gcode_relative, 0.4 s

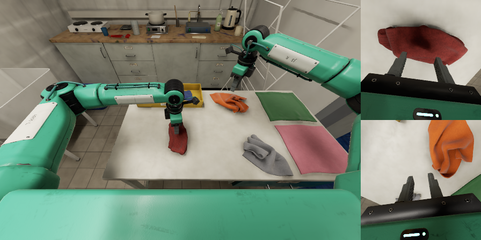R 629 -272 1058, 1 0 -100, 74 -67 0, 30. L 475 21 940, -1 0 -100, -99 -13 1, 60. Base. Head 0 52. Camera 131 -2 1426, 62 0 -79, 0 -100 0

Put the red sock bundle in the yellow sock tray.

T1 G91 G1 X-7.7 Y-28.9 Z4.8 A0.4 B0.2 C4.5 S30.2
T2 G91 G1 X-1.7 Y-9.6 Z-31.0
